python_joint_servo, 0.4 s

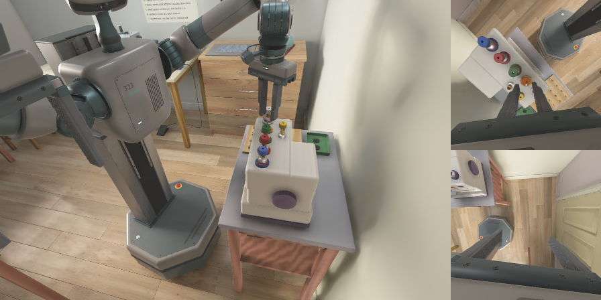R joints -2 123 30 107 -50 102 -149, 404 -447 472, 0 0 -100, 0 -100 0, 128. L joints 122 25 -106 103 -63 82 142, 549 77 314, 0 0 -100, -93 36 0, 34. Torso joints 625. Base. Camera 710 -507 693, -37 66 -66, 90 43 -7
right.servo_j([-0.043, 2.139, 0.520, 1.871, -0.877, 1.776, -2.599])
right.gripper.move(0.128)
left.servo_j([2.127, 0.429, -1.853, 1.803, -1.092, 1.436, 2.470])
left.gripper.move(0.034)
torso.move(0.625)
base.move(0.000, 0.000, 0.000)

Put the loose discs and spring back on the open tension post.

right.servo_j([-0.044, 2.139, 0.520, 1.871, -0.877, 1.776, -2.599])
left.servo_j([2.105, 0.369, -1.849, 1.628, -1.083, 1.485, 2.369])
